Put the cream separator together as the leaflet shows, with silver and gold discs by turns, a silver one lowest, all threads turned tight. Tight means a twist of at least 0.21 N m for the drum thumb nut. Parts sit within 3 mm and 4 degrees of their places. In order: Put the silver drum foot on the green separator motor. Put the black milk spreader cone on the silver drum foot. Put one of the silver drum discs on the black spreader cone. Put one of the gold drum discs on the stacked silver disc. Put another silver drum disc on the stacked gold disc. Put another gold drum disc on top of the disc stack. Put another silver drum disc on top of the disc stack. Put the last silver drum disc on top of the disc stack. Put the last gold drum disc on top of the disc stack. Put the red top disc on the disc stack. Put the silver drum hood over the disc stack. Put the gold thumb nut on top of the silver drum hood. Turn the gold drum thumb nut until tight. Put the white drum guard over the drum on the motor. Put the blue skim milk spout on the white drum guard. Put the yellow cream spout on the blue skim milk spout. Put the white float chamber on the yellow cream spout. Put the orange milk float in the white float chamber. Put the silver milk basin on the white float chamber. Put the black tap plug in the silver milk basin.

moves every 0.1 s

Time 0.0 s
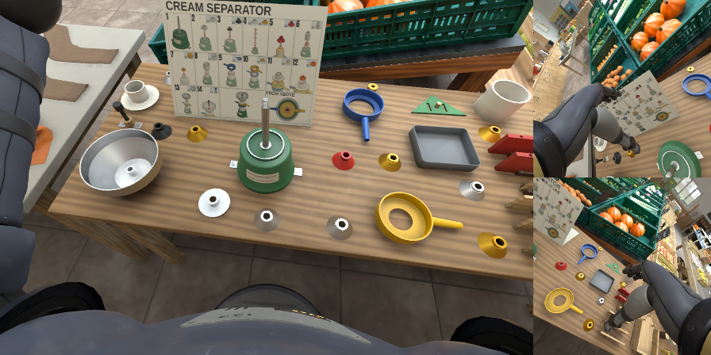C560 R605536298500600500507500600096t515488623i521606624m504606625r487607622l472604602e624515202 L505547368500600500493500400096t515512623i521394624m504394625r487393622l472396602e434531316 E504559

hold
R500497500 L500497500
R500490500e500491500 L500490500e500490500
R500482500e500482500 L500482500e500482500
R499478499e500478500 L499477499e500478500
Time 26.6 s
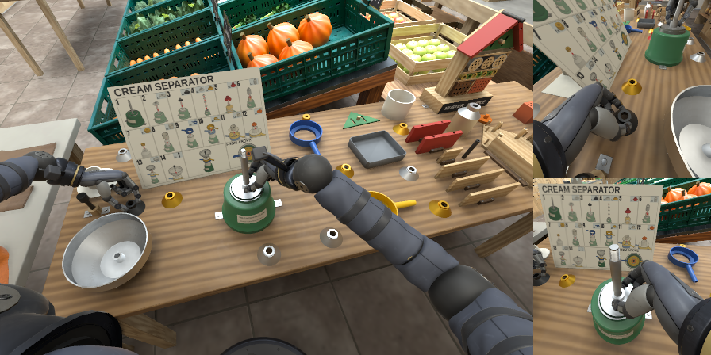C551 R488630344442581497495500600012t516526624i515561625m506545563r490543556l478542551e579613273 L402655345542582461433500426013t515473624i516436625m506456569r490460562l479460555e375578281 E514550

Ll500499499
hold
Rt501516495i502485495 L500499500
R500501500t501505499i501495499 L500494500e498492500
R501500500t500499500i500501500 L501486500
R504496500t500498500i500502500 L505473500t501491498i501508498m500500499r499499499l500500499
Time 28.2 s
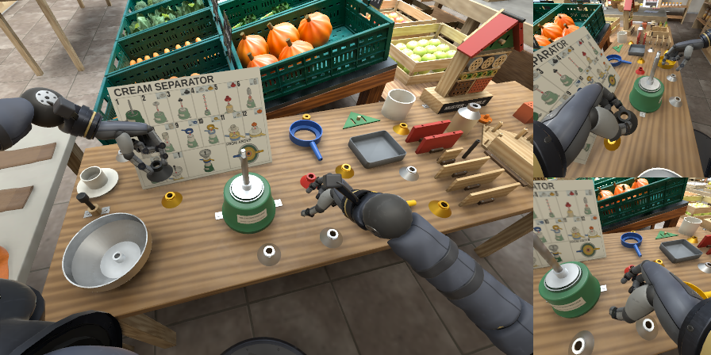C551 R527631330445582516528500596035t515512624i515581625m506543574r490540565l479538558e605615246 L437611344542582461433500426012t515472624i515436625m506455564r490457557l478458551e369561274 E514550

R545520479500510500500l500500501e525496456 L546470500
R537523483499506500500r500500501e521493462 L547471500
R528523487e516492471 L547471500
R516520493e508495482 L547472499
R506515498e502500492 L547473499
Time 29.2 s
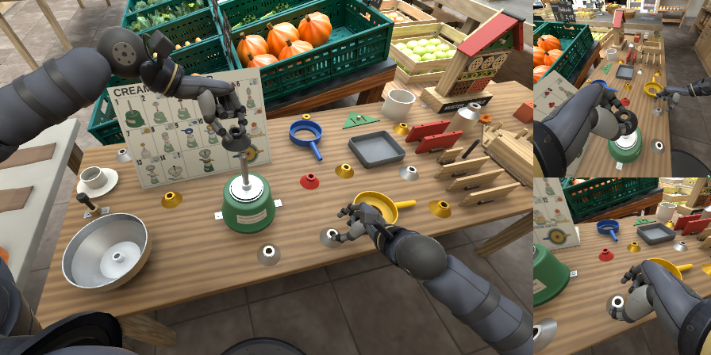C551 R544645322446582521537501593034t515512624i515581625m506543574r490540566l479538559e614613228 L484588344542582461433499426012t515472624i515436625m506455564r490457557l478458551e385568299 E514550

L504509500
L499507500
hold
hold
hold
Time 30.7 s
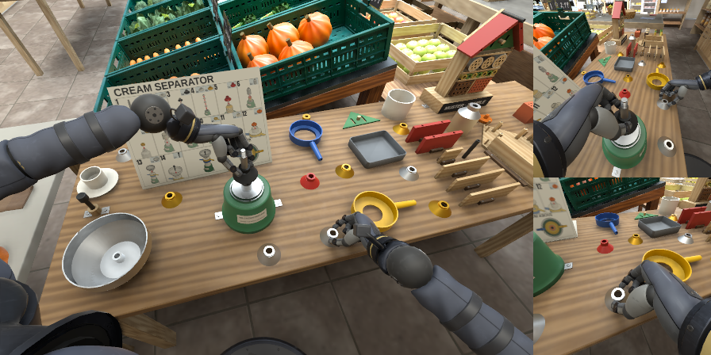C551 R544655322447582522537500593016t516523625i515567626m506543574r490540566l479538559e612616225 L486616344544582463433503426012t515472624i515435625m506456566r490458558l479459553e384577295 E514550

Rt500501499i500498499 L500530499m500500501l500500501
Rt500505499i501494498m500500499r500500499l500501499 L499526500
Rt500507498i501493498m500500497r500500497l500501498 L499519500
Rl501500497 L500511499
Rm500500497r500500497l501500497 L500505499
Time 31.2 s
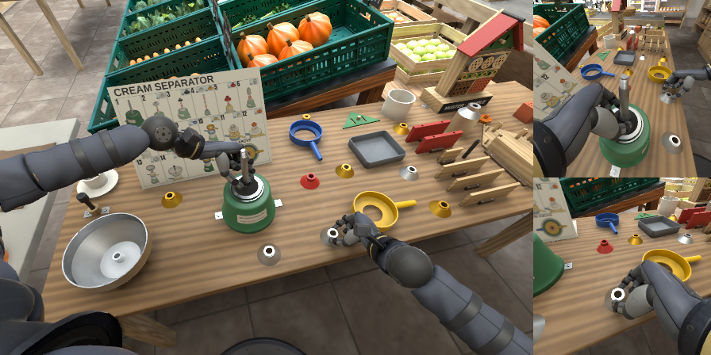C551 R545655322447582522537500593013t516525624i516564625m506543572r490540563l479539557e612616225 L486626344545582463433504426012t515472624i515435625m507456567r490458559l478459554e385581295 E514550

Rt499507499i500494499m500500497r500500497
Rt500506499m500500497 L500501500
Rm500500497r500501498l500501499 Lt500494498i501508498
Ri501494498 Lt500493498i501509498m500499499r500500499l500500499
Rl500501499 Lt500491498i501510497m500499498r500499498l500499498
L500500500t500490498i502512497m500499497
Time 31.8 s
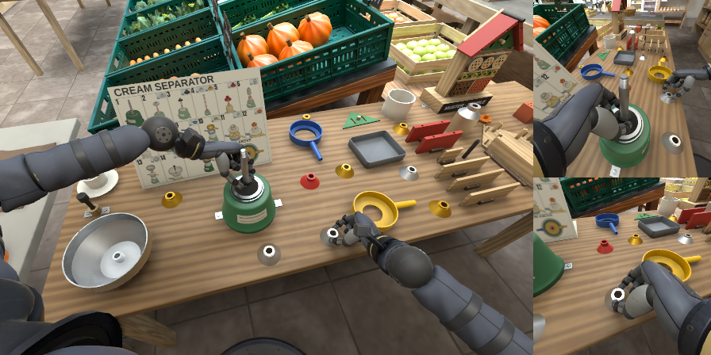C551 R545655322447582522537499593013t516525624i516564625m507544567r490541560l479540554e612616225 L486626344545582464433504426012t516472624i515435625m507455565r490458558l478459553e385581295 E514550

L500498500t500489498r500499498
L500494500l500500499
L500486500t500493499i500509498m500500499
L500479500t500496499i500506498m500500501l501500500e498490502
L500476500m500501502r500501501l501501501e497488502
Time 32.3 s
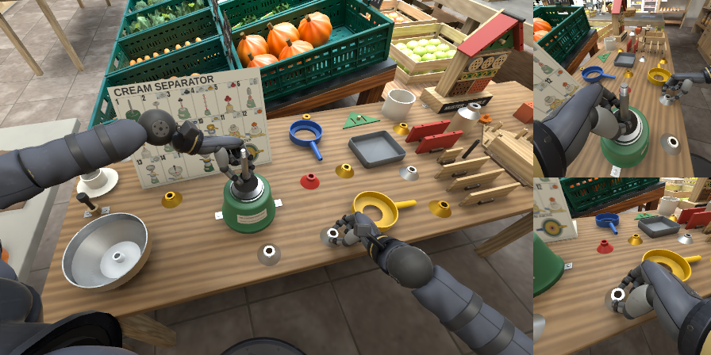C551 R545655322447582522537499593013t516525624i516564625m507544567r490541560l479540554e612616225 L486621344544582464433504426012t515472625i515435626m507455563r490457557l478458551e385579295 E514550

L500474500r500501502l501501502
L500473500m500500502
L500473500
L500473500
L500473500
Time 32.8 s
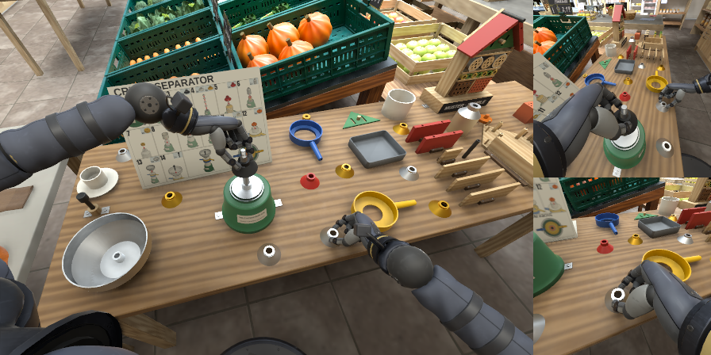C551 R545655322447582522537499593013t516525624i516564625m507544567r490541560l479540554e612616225 L486607344544582464433504426012t515472624i515435625m507456566r490458559l479459553e384574296 E514550

L500473500
L500474500
L500475500
L500479500
L500484500
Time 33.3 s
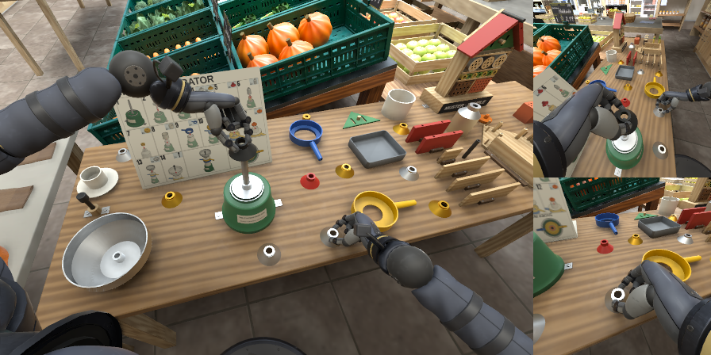C551 R545655322447582522537499593013t516525624i516564625m507544567r490541560l479540554e612616225 L486593344544582464433504426012t515472624i515435625m507455566r490458559l479459553e384571297 E514550

L501490500
L501495500
hold
hold
hold
L500503501499500501500t501491498i501509498
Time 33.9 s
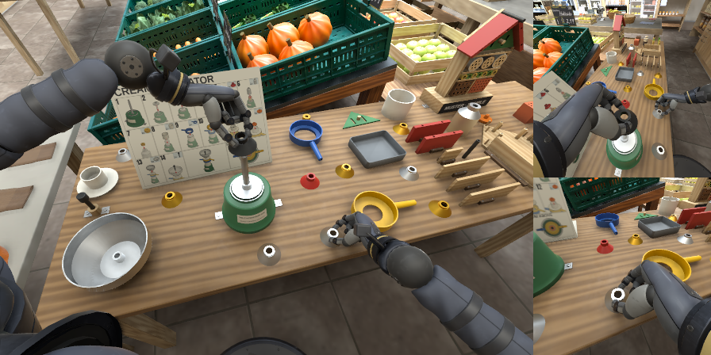C551 R545655322447582522537499593013t516525624i516564625m507544567r490541560l479540554e612616225 L486590344544582464433503426012t515472624i515435625m507455566r490458559l479459553e384570298 E514550

L500508501498500502500i501510498m500500499r499500499l500499499
L501515501t501490498m500500498r499499498
L500523501499500501500l500499498
L500529501m500500498r500499498e499506497
L500532500e498506496
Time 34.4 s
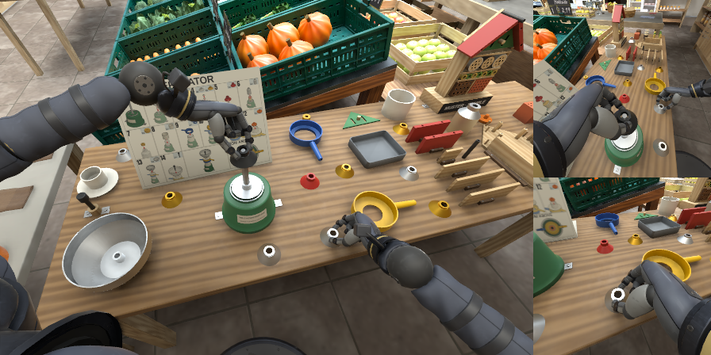C551 R545655322447582522537499593013t516525624i516564625m507544567r490541560l479540554e612616225 L486602344543582462433500426011t515472625i515436626m507455563r490457556l478458551e385573298 E514550

L500533500
L500534500
L500533500
L500533500
L500530500
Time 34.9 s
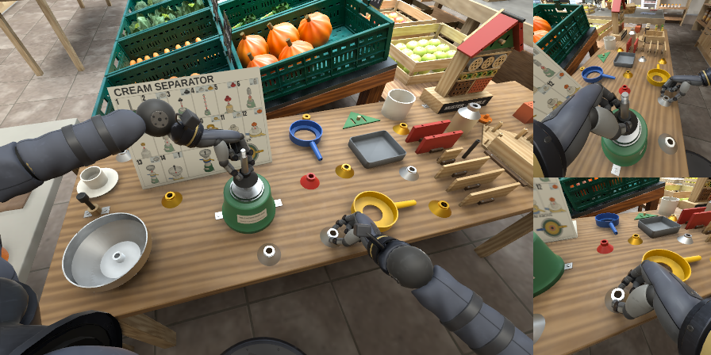C551 R545655322447582522537499593013t516525624i516564625m507544567r490541560l479540554e612616225 L486620344543582462433500426011t515472625i515436626m507456563r490457556l478458551e385578296 E514550

L500526500
L500518500
L500511500
L500505500
Lt500489497i501511497m500499500
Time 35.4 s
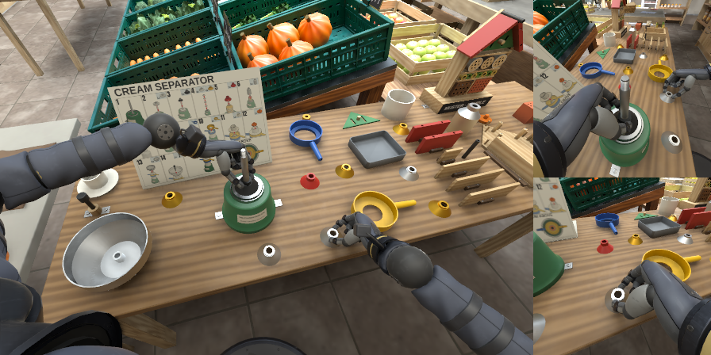C551 R545655322447582522537499593013t516525624i516564625m507544567r490541560l479540554e612616226 L486626344543582462433501426012t516472625i515436625m507456563r490457556l478458551e386581296 E514550

Lt500487496i502513496
Lt500485495i502515495
L499503500t501481494i503518494
L499500500t501479493i503519493
L499496500t501478493i504520493
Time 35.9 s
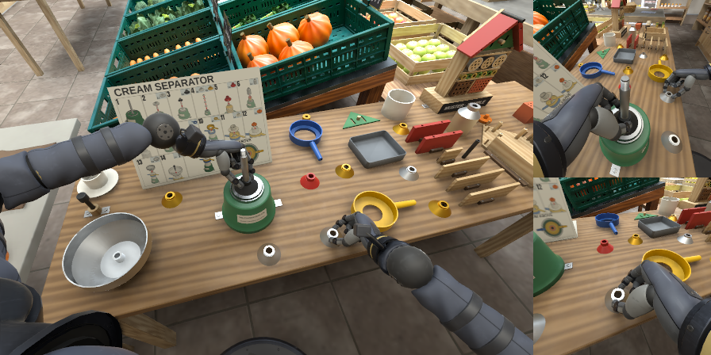C551 R545655322447582522537499593013t516525624i516563625m507544567r490541560l479540554e612616225 L486626344543582462433501426011t516472624i515436625m507455563r490457556l478458551e386581296 E514550

L500488500i503520493
L500480500t501486496i502515495
L500475500t501491498i500509497m500500499
L500474500
L500472500e498486503
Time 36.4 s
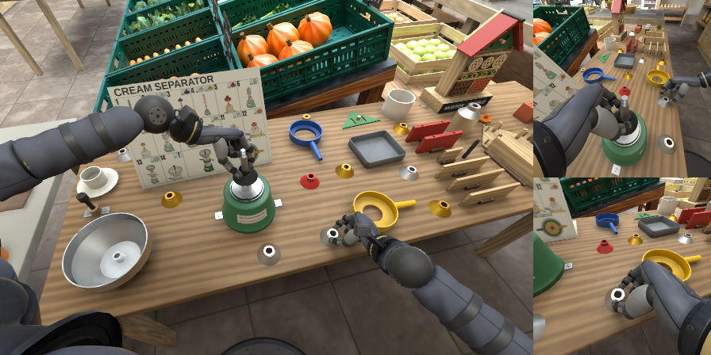C551 R545655322447582522537500593013t516525624i516563625m507544567r490541560l479540554e612616225 L486614344543582462433501426012t515472624i516436625m507455562r490457556l478458551e385578296 E514550

L500473500e499488503
L500473500
L500473500
L500472501
L500473500
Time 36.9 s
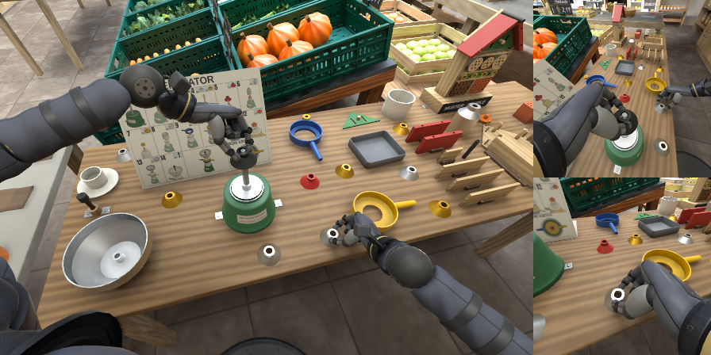C551 R545655322447582522537500593013t516525624i516563625m507544567r490541560l479540554e612616225 L486600344543582462433501426012t515472624i516436625m507455562r490457556l478458551e385573298 E514550

L500475500
L500478500
L500485501
L500490501
hold
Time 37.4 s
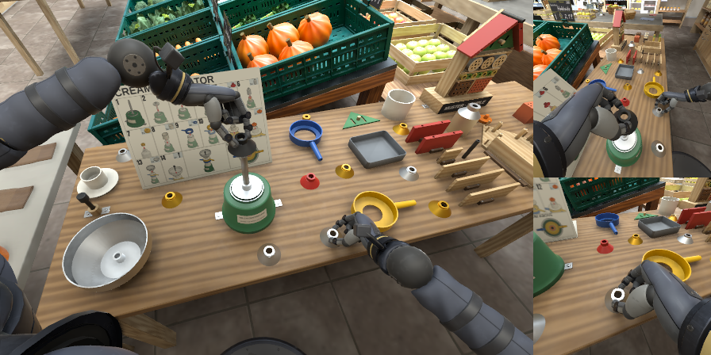C551 R545655322447582522537500593013t516525624i516563625m507544567r490541560l479540554e612616225 L486591344543582462433500426012t515472624i516436625m507455562r490457556l478458551e385570299 E514550

hold
L501500500
hold
L500500500
Rt500507498i500496499
hold
L501503500501500500500
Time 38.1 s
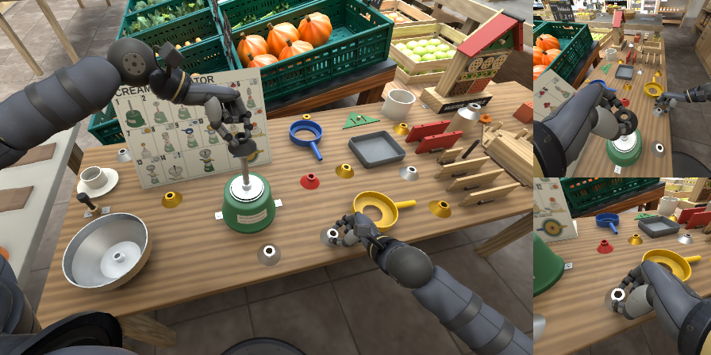C551 R545655322447582522537499593013t516525624i516564625m507544567r490541560l479540554e612616225 L486591344543582462433501426012t515472624i516436625m507455562r490457556l478458551e385570299 E514550

L502508499
L501516499501500500500
L500523500
L500528500
L500532500
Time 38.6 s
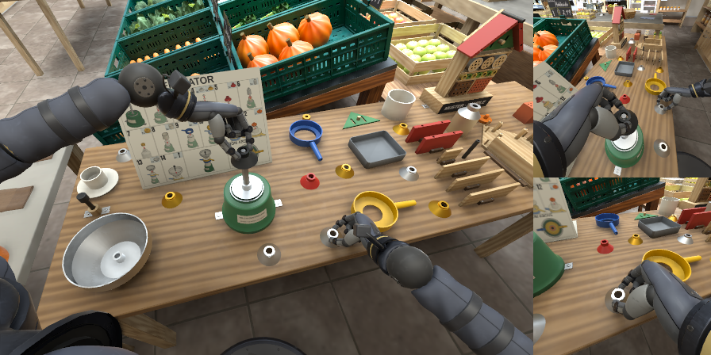C551 R545655322447582522537499593013t516525624i516564625m507544567r490541560l479540554e612616225 L486602344543582463433502426012t515472624i516436625m507455562r490457556l478458551e385573298 E514550

L500533500e499506497
L500533500
L500533500t502490497i501510497m500500501
L501533500t502491498i501509498
L500530500
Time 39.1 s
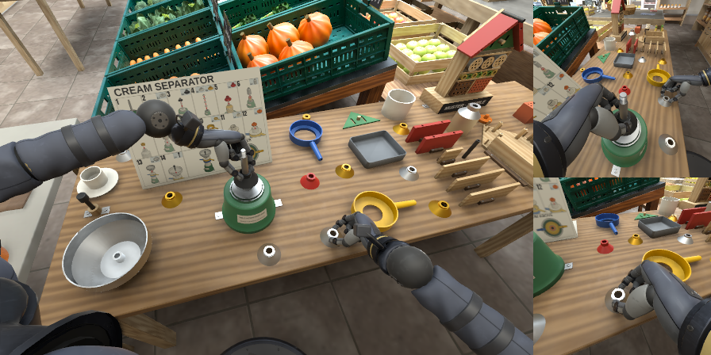C551 R545655322447582522537499593013t516525624i516564625m507544567r490541560l479540554e612616225 L486620344543582463433501426012t515472624i515436625m507455563r490457556l478458551e385578296 E514550

L500526500
L501518500
L501511500
L500505500
Lt501488497i502511497
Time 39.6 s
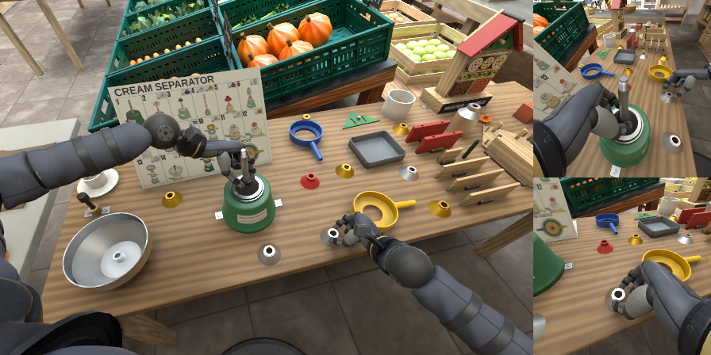C551 R545655322447582522537499593013t516526624i515564625m507544567r490541560l479540554e612616225 L486626344543582463433502426011t516472624i516436625m507455563r490457556l478458551e386581296 E514550

Lt501486496i502513496
Lt501484495i502515495
Lt500481494i502518494
L500500499t501479493i503520493
L500496499
L500489500
L500480500t502483495i502517494
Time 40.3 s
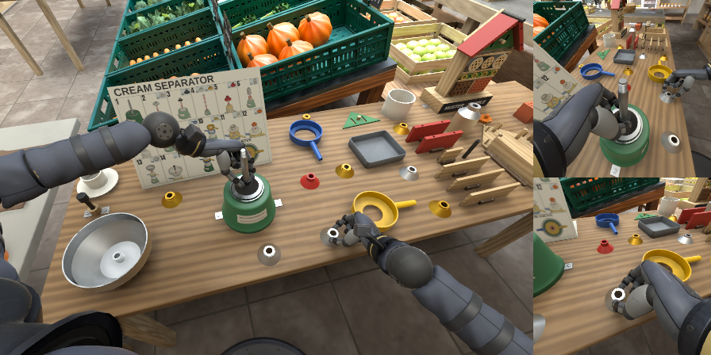C551 R545655322447582522537499593013t516526624i515564625m507544567r490541560l479540554e612616225 L486624344543582463433502426011t515471624i516436625m507455563r490457556l478458551e386580296 E514550

L500474500t501489498i501511497m500500499
L501473500t501492498i501509498
L501473500t501491498
L500473500
L500472500m500500501
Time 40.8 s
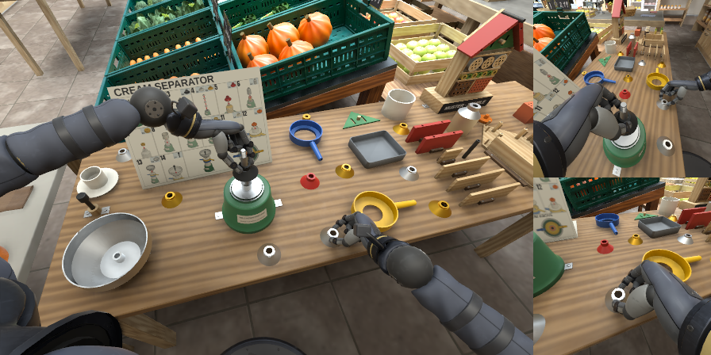C551 R545655322447582522537499593013t516526624i515564625m507544567r490541560l479540554e612616225 L486610344543583463433502426012t515472624i515436626m507455562r490457556l478458551e385576296 E514550

L500473500e499488503
L500473500
L500473500
L501475500
L501478500
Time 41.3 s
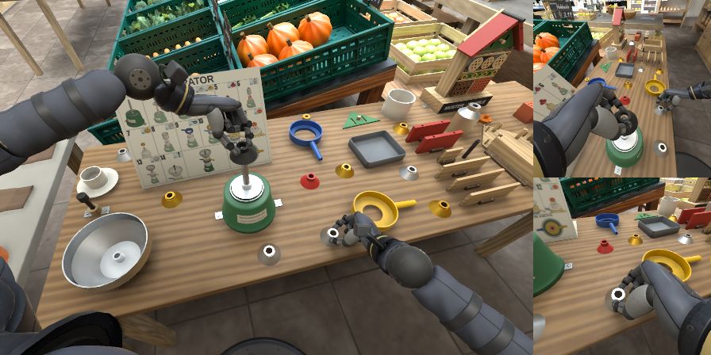C551 R545655322447582522537499593013t516526623i515564625m507544567r490541560l479540554e612616225 L486595344543583463433502426012t515472624i516436626m507455563r490457556l478458551e385571298 E514550

L501484500
L500491500
L500496501
hold
L500500500
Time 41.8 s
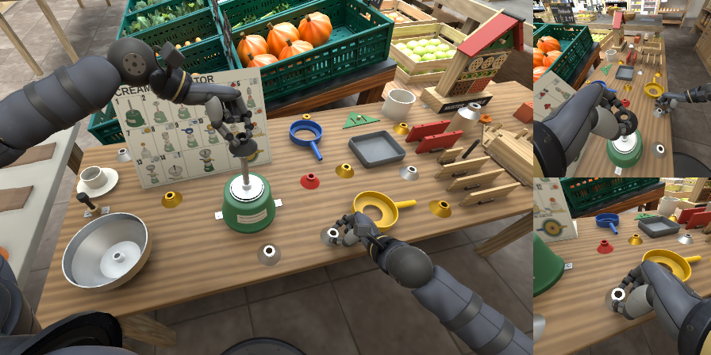C551 R545655322447582522537499593013t516526624i515564625m507544567r490541560l479540554e612616225 L486590344543582463433502426012t515472624i516436626m507455563r490457556l478458551e385569299 E514550

hold
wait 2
L500504500501500500500
L500508500
L500515500501500499500
L500522500
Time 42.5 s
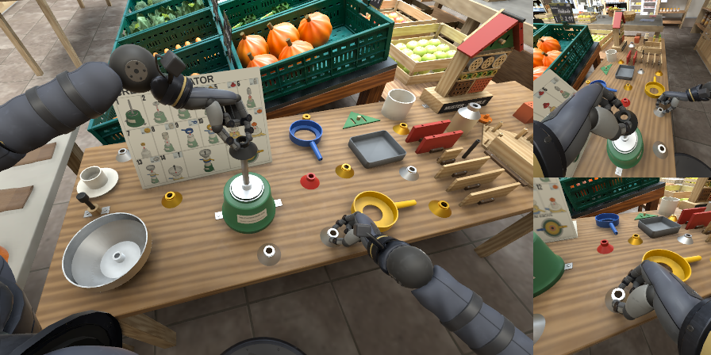C551 R545655322447582522537499593013t516526623i515564625m507544567r490541560l479540554e612616225 L486594344543583464433503426012t515472624i516436626m507455563r490457556l478458551e385570298 E514550

L500529500
L500531500
L500532500
L500533500
L500533500
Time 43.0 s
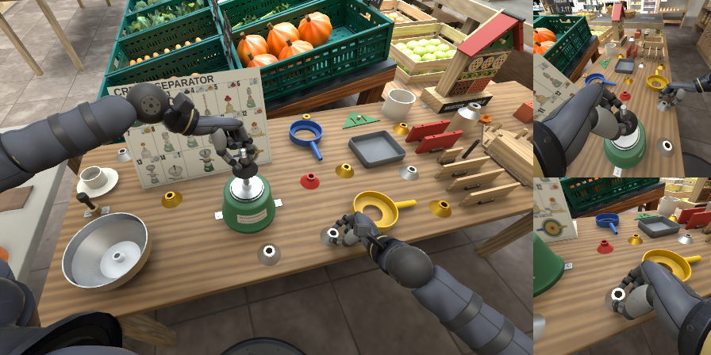C551 R545655322447582522537499593013t516526623i515564625m507544567r490541560l479540554e612616225 L486610344544583464433503426012t515472624i516436626m507455563r490457556l478458551e384576296 E514550

L500532500
L500530500e502507499
L500526500e502505500
L500518500
L500511500
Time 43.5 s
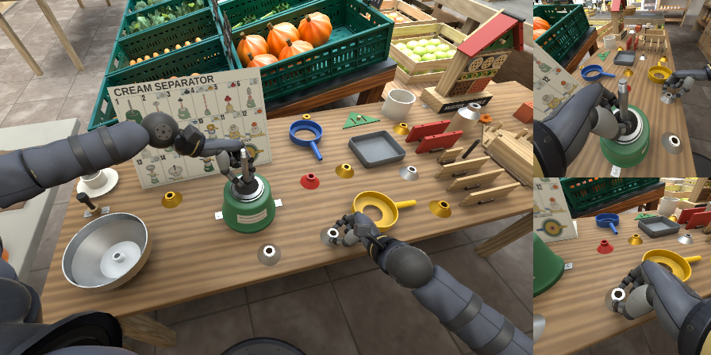C551 R545655322447582522537499593013t516526623i515564625m507544567r490541560l479540554e612616225 L486625344544582464433503426012t515472624i516436626m507455563r490457556l478458551e385580295 E514550

L500505500
Lt501490498i501511497
Lt501488497i502513496
Lt501486496i502515495
R500500500 Lt500488497i501512496
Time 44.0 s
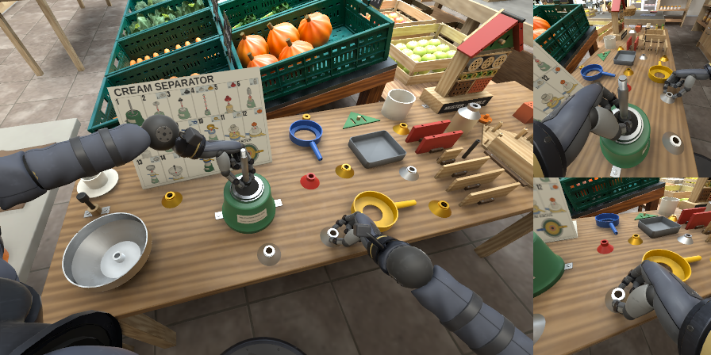C551 R545655322447582522537499593013t516526623i515564625m507544567r490541560l479540554e612616225 L486626344544583464433504426011t516472624i516436625m507455563r490457556l478458551e385580295 E514550

R500495500 L500501500t500496499i500504499
R499487500 L499500501t500501500i500499500
R498473502i501493499r500500499 L497496502t500502500i500498500
R495462502t501504500i501495499m500501498r500501498l500500499e506491513 L493491504t500503500i500497500
R491454503t501503500i500496499m500501499e504491520 L485484506t500504500i500496500
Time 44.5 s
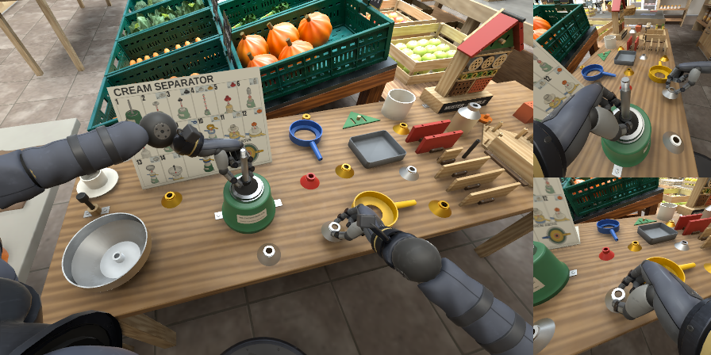C551 R544645322447582522537500593012t516526624i516564625m507544567r490541559l479541554e613614228 L485624345543583464433503426015t516474624i515433625m507455563r490457556l478458551e385579295 E514550

R486451505e499494526 L474480506t499511500i500488500m500501505r500502503l500502504
R481450506r500500501e493497533 L461482504t499512500i500486500m500502507r500503504l500501503
R477452507t500505499m500500501l500500501e488498538 L452487501500499500500i500490500m500502508r500502507l501502506
R474455509e482499543 L447492498500494500500m499500506l500500503
R471457510e477497547 L446495497499490500500t500502500r500501503l500500503
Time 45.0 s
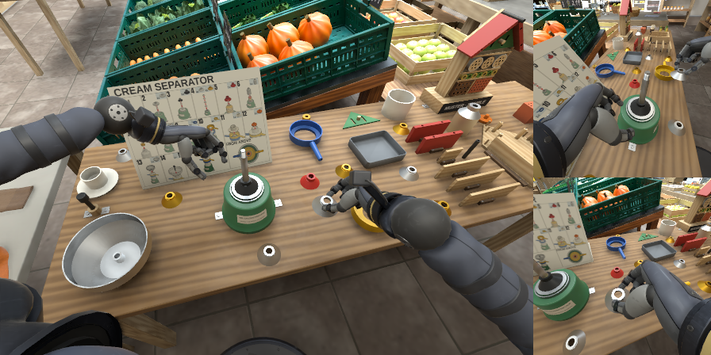C551 R533619326447582522537500593013t516526624i515564625m507544567r490542560l478540554e609612246 L464616346545583466436504423034t515487624i515419625m507457572r490460563l478460557e375570284 E514550

R468459511e472494549 L445499497499487500500m500500502r500500502l500500502
R466461512 L445501499499485500500r500500502
R463464514 L446502500499484501500m500500501
R461468515 L446503502499484501500r500500501l501500501
R459471516e462481541 L446504504500483500500r500500501
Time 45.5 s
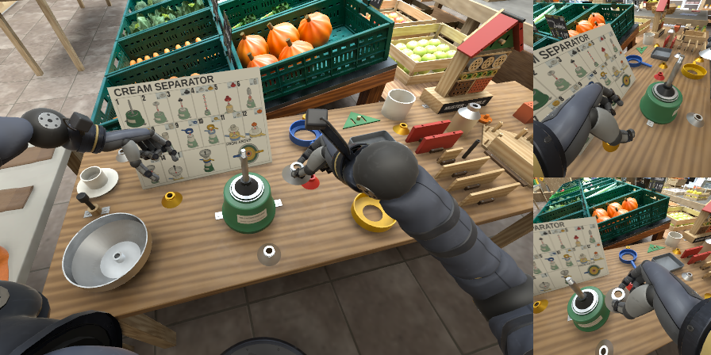C551 R514599333447582522537500593013t516526624i515564625m507544567r490542560l478540554e591607272 L435616346552583478459502409035t515488624i515419625m506456574r490460565l478460559e367554267 E514550

R457474517e471468541 L447505506500483500500
R456478517e477460538 L448506510499482500500l500501501
R457483518i501495499e472468530 L450506514499482500500
R463492516t500506499i501494499m500500499r500500499l501500499e471482519 L453507519500482500500
R471500512t500507499i501493499r499500498 L456507524500482500500
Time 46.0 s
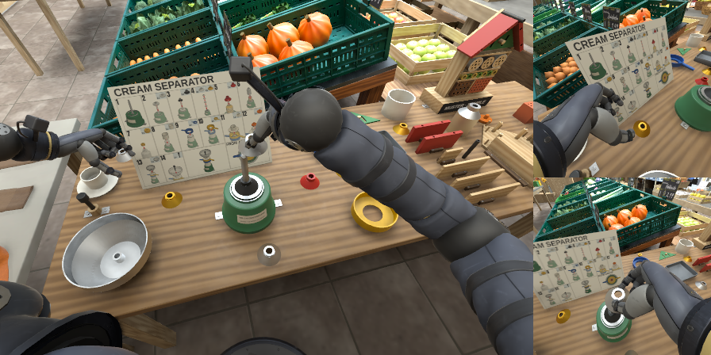C551 R492589342447582521537500593013t516526624i515564625m507544567r490542560l478540554e575592289 L407620353557582496491501400035t515488624i515419625m506456574r490460566l478461560e366548260 E514550

R485505506t500508498i501492498m500500498l500501498 L459507529499482500500
R496506502t500504499i501495498 L463508533499482500500
R501505500i501496499l501500500 L467509537500482501500
R501502500i500496499m500500501r500500501l501499501 L470511540500482501500
L473513542500482500500
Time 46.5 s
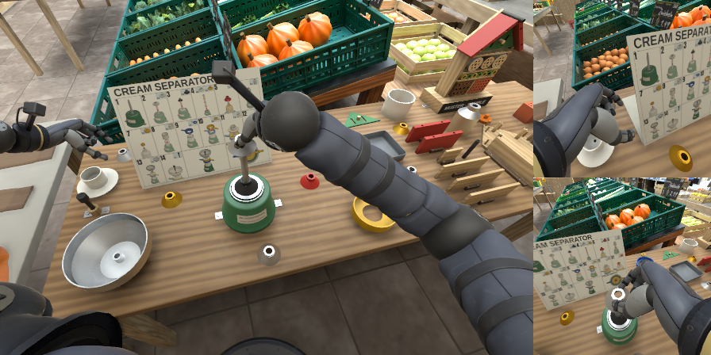C551 R487591343447582522537500593013t516526624i516564625m507544565r490542558l479541553e571592290 L387624372555582514525500403035t515488624i515419625m506456574r490460566l478461560e367556268 E514550

Rm500500502l500500501 L475516543500483500500
L479520544500484500500
L484524542500485500500
L490530533500488500500
L495532522500490501500
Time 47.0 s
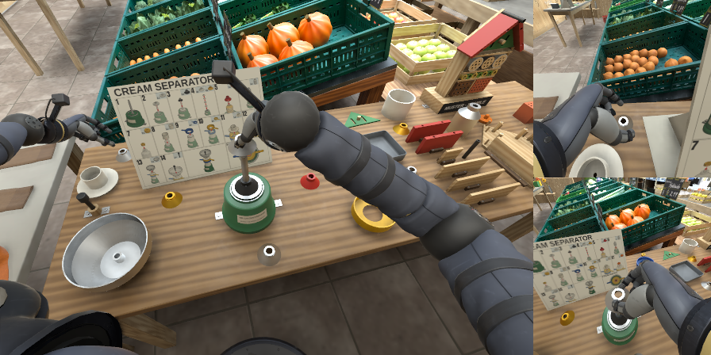C551 R487591343447582522537500593013t516526624i515564625m507544567r490542559l478541554e571592290 L376636394551582528550499413035t515488624i515419625m506456574r490460566l478461560e376574284 E514550

L498526511500494501500
L499517503
L500509500
hold
hold
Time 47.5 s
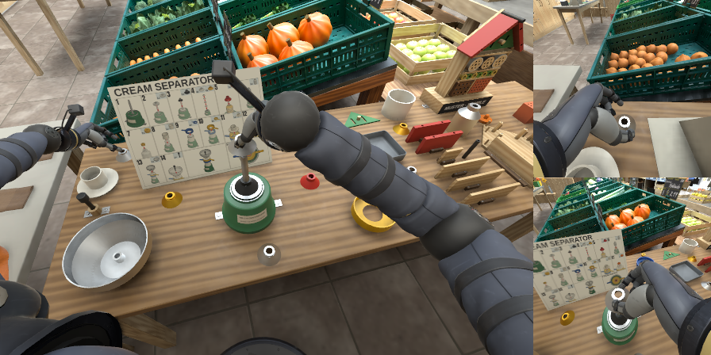C551 R487591343447582522537500593013t516526624i515564625m507544567r490542559l478541554e571592290 L375644397548582531555499416035t515488624i515419625m506456574r490460566l478461560e380579288 E514550

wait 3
L500499500
hold
hold
L501499500
hold
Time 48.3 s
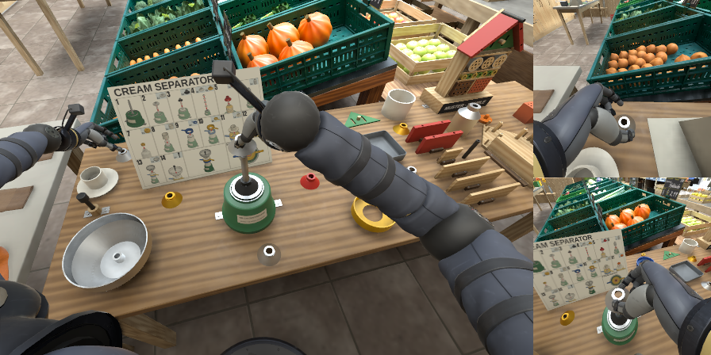C551 R487591343447582522537500593013t516526624i515564625m507544567r490542559l478541554e571592290 L375644397548582531554499416035t515488624i515419625m506456574r490460566l478461560e380579288 E514550

hold
R501503499502500500500
R502507499503500501500
R501516499
R500526500
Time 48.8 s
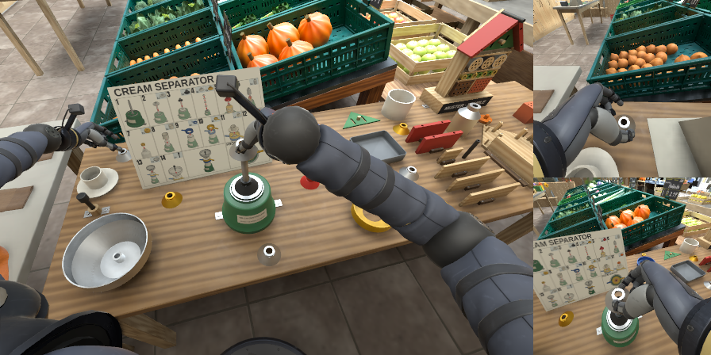C551 R488596343446581524537497593013t516526624i515564625m507544567r490542559l478541554e573595288 L375644397548582531554499416035t515488624i515419625m506456574r490460566l478461560e380579288 E514550

R500533500
R501535500e508516488
R501536499e507514488
R501536500e505515488
R500534500e503515489
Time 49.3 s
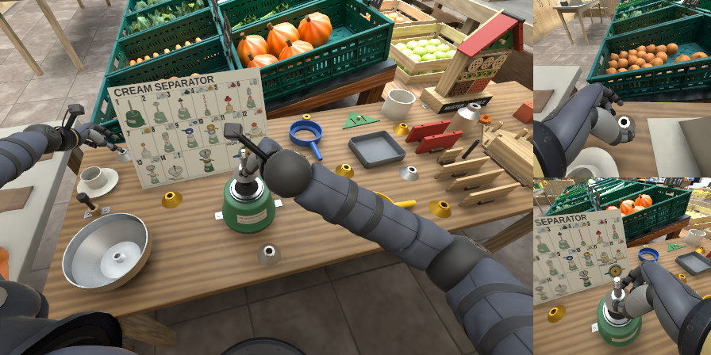C551 R488615343446581524537498593013t516526624i515564625m507544567r490542559l478541554e576604282 L375644397548582531554499416035t515488624i515419625m506456574r490460566l478461560e380579288 E514550

R500530500e502513490 Le499496501
R500521499e502508492
R501513500
R500506499 L500500499
hold
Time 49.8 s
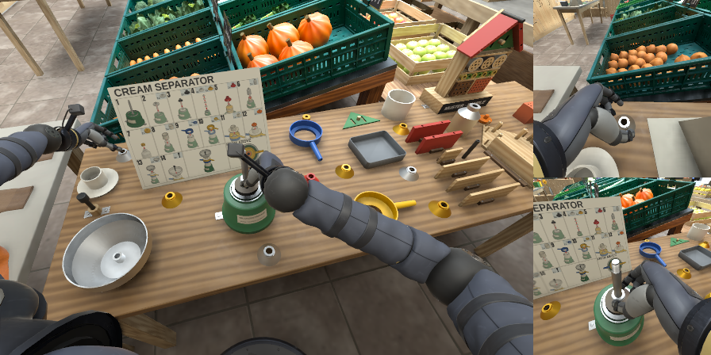C551 R488623343446581524537497593013t516526624i515564625m507544567r490542559l478541554e576608278 L375644397548582531554499416035t515488624i515419625m506456574r490460566l478461560e379578288 E514550

R500500500
Rt499504500i501495499
Rt499503499i501496499
Rt500501500i500499500
R501499499t500499500i500501500
R504495498t500498500i499502500
R507492498t500497500i500503500
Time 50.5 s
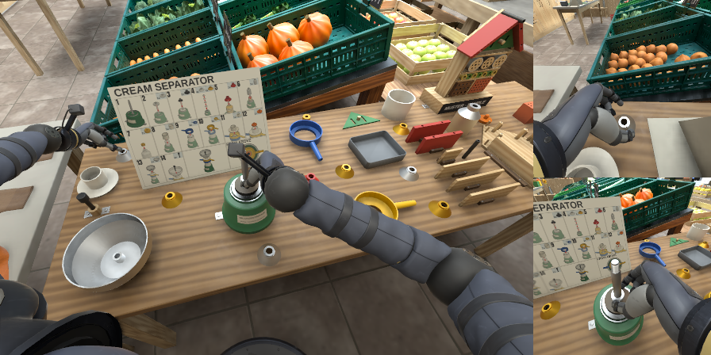C551 R488623343446581524537498593015t516525624i515565625m507544567r490542559l478541554e577608278 L375644397548582531554499416035t515488624i515419625m506456574r490460566l478461560e380578288 E514550

R514490499t500496500i500505500
R523491502500501500500t500488500i500514500m500499503r500499503l500499502
R534497509500502500500t500490500i500514500m500499505r500498503l501498503
R543505516500503500500m499500506r500498504e530495490
R546510520500504500500r500499503l501499503e530494489
